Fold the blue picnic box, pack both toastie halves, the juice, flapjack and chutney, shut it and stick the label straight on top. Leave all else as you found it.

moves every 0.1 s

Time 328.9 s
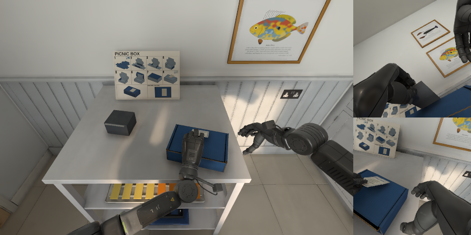C540 R567624362456590509507493600075t515505624i521595625m504595625r488596621l472598606e625592264 L526625370523530592495595470000t515456623i521447626m502447625r488456619l472450609e446628278 E506541

R479496517505479488500t500508500i500495500m500495500r500495500l500498501 L497512491
R479497517505479488500t500507500i500496500m500495500r500494500l500498501 L497512491498500500500
R478497517505478487500t500505500i500495500m500495500r500494500l500497501 L497512492497500500500
R478497517505478487500t500504500i500495500m500495500r500495500l500496502 L498509494
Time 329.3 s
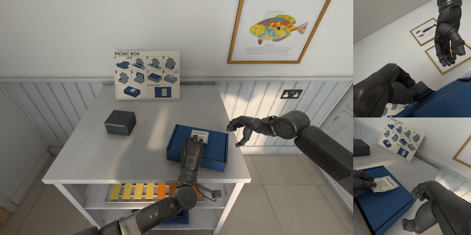C540 R561623368468595504479489597062t515512624i521589625m504589625r488590621l473595607e619591275 L526630367523533592495594467000t515456623i521447626m502447625r488456619l472450609e445629276 E506541

R478496517505479487500t500503500i500495500m500495500r500495500
R479497516505479488500t500503500i500495500m500495500r500495500l500495502 Lt504470483m503515491
R478497517505479488500i500495500m500495500r500495500l500492501
R482497513504483490500t500503500i500495500m500495500r500495500l500493501
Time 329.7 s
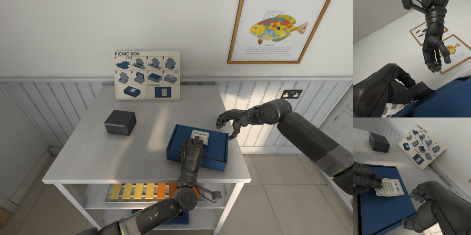C540 R552623376485599503447489584051t515516624i521582625m504582625r488583621l473586609e611588286 L526630366523533592495594467000t515456623i521448625m506446625r488456619l472450609e445629275 E506541

R490498507503491494500i500495500m500495500r500495500l500495500 Lm499514492
Rt500503500i500495500m500495500r500495500l500495500
Rt500503500i500495500m500495500r500495500l500495500
R500498498500500500500i500495500m500495500r500495500l500495500 L499500499
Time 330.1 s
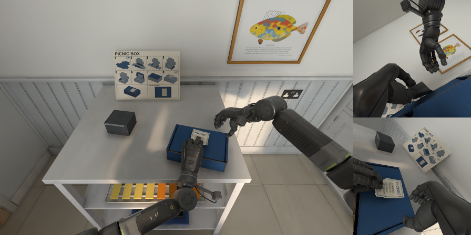C540 R551623377488599505443489581041t515519624i521575625m504576625r488577621l473580609e609588289 L526631366523534591495594467000t515456623i521448625m509446625r488456619l472450609e445629275 E506541

Rt500503500i500495500m500495500r500495500l500495500
Rt500503500i500495500m500495500r500495500l500495500
Rt500503500i500495500m500495500r500495500l500495500
Rt500503500i500495500m500495500r500495500l500495500 Lt506469483
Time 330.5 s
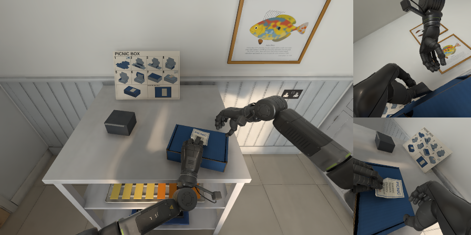C540 R551622377488599504443490581033t515522624i521570625m504570625r488571621l473575609e609587289 L526631366523534591495594467000t514456623i521449625m509446625r488456619l472450609e445629275 E506541

Rt500503500i500495500m500495500r500495500l499495500
R490502502t500504500i500495500m500495500r500495500l499495500
R478507505t500504500i500495500m500495500r500495500l500495500
R468510507t500504500i500495500m500495500r500495500l500495500 Lm496516491
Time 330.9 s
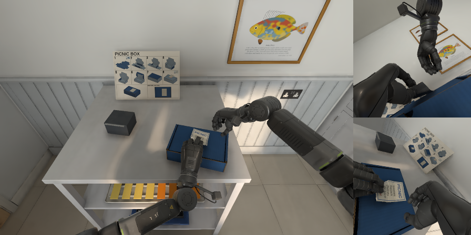C540 R547624378488599504443490581022t515526624i521563626m504564625r488565621l472568609e606588291 L526631366523534591494594467000t515456623i521448625m509446625r488456619l472450609e445629275 E506541

R466511508t500504500i500494500m500495500r500495500l500495500
R466510508t500504500i500494500m500495500r500495500l500495500
R467510508t500504500i500494500m500495500r500495500l500495500e478502513 Lt508469483
R472511506t500504500i500494500m500495500r500495500l500495500
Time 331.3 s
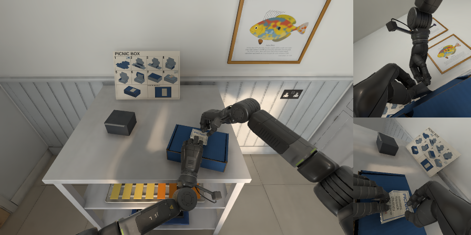C540 R533629382488599504442490581010t515531624i521556626m504557625r488557622l472561609e597590295 L526631366523533591495594467000t514456623i521448625m504445625r488456619l472450609e445629275 E506541

R479511505t500505500i500494500m500495500r500495500l500495500
R487512502t500505500m500495500r500495500l500495500
R494512500t499505500m500496500r500496500l500495500
R498513499t499505500l500496500
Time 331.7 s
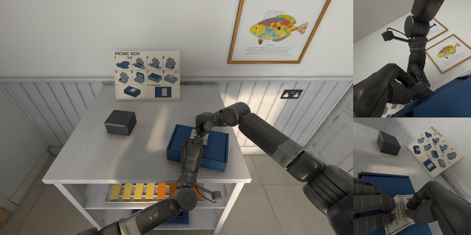C540 R529634383488599504443490581000t515538624i521551626m504551625r488552622l472555609e593592297 L526631366523533591495594467000t514456623i521448625m504445625r488456619l472450609e445629275 E506541

R500513499t500505500
R499512498t501504501
R500512498t502510497i500493498m500497499
Rt503519492i499488495m501495497
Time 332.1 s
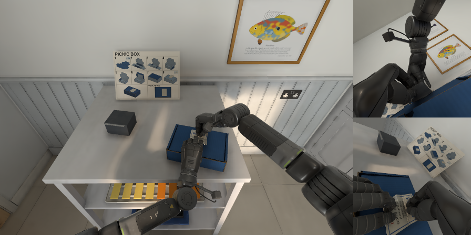C540 R529634384488599505443489581000t515542624i521551626m504550625r488551622l472553609e592592298 L526631367523533592495594467000t514456623i521448625m504446625r488456619l472450609e445629276 E506541

R499512499t503521490i499487494m501494497
Rt506539475i496474486m501487493r500496500l500496500
Rt506538476 Lt505479490i498518491m501510494
Rt507535478i496479489m500491495r500501500l500501500 Lt501495498i500504498m500502499
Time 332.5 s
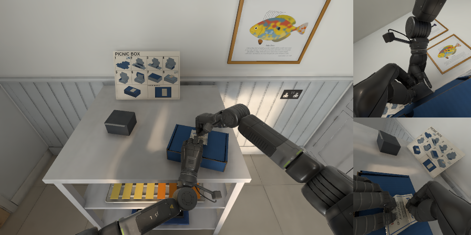C540 R529635384488599505443489581000t514546622i522547625m504547623r488548622l472550609e592592298 L526630367523533592495594467000t515456623i522448626m504446625r488456619l472450609e445629276 E506541

Ri497480489 Lt500501500i499499500m500499500r500499500l500499500
Lt499502500i499499500m500499500r500498500l500498500
Rt508532480i497481489r500501500 Lt499502500i499499500m500499500r500497500l500497500
Rt508533479 Lt500503500i500499499m500498499r500497500l500497500
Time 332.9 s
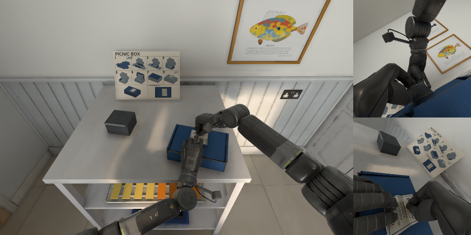C540 R529635384488599506443488581000t512548622i521548625m502547623r488551622l472553609e592593298 L526631367523533591495594467000t514457623i521445626m504443626r488454619l472449609e445629276 E506541

Lt500509501i500493499m500494499r499491501l500492500
Rt506523488i498486493m502495498 Lt500513501i500491499m500493499r499486502l500490500
Rt506523487l500499500 Lt501515502i500493500m500496500r499487502
Rt506524487i498485493 Lt500509501i500498500r500492502l500494500
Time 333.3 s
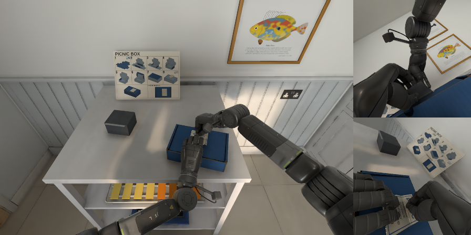C540 R529635384488599506443488581000t513548622i521549625m503548623r488551621l472553609e592593298 L526631366523534591495594467018t515470624i521437625m504437625r487440621l472438609e445629276 E506541

Rt507529483i497481490m502493497 Lt500501501r500496501
Rt508532479i497478488m502492496 Lt500498500
Rt507529482i498480489
Rt506532479i496478488m499491496
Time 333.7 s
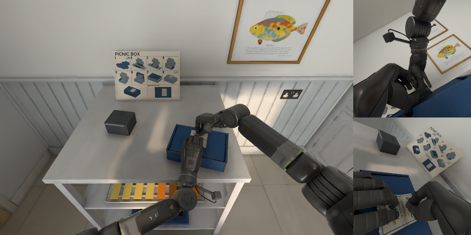C540 R529635384488599506443488581000t515548622i522551626m507548623r488551621l472553609e592593298 L526631366523533591495594467017t515469624i521437625m504437625r487437621l472436609e445629276 E506541

hold
Ri497477488
Rt506522487i497484492m502495498
Rt506522488m502495498
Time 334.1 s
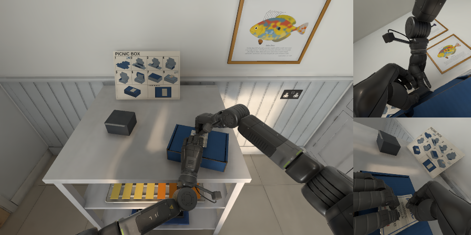C540 R529635384488599506443488581000t513550621i522549625m503547623r488550621l472552609e592593297 L526631366523533591495594467017t515469624i521437625m504437625r487437621l472436609e445629276 E506541

Rt506523487 L500499501
Rt506525485i497483491m502494497
Rt506526484i496482491
Rt507530480i496479489m501492496
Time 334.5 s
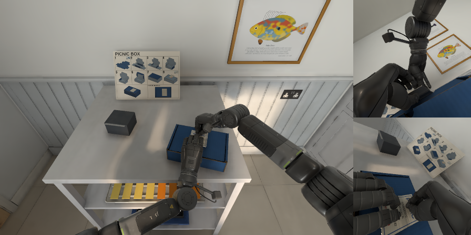C540 R529635384488599506443488581000t514550621i522549625m505548623r488551621l472552609e592593298 L526631367523533591495594467017t515469624i521437625m504437625r487437621l472436609e445629276 E506541

hold
Rt506530480
L499500500499500501500
L499500498497499501500
L499499497497499501500
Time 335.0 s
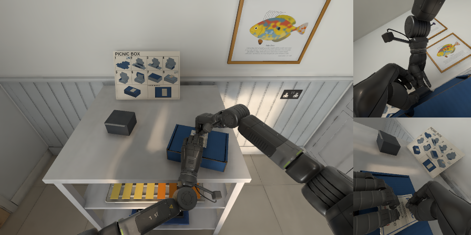C540 R529635384488599506443488581000t514550621i522549625m505548623r488551621l472552609e592593297 L526631366522536591494593465017t515469624i521437625m504437625r487437621l472436609e445629275 E506541

L499499497496500501500
L498498495497500501500
L497498492497500501500
L496499489497500501500
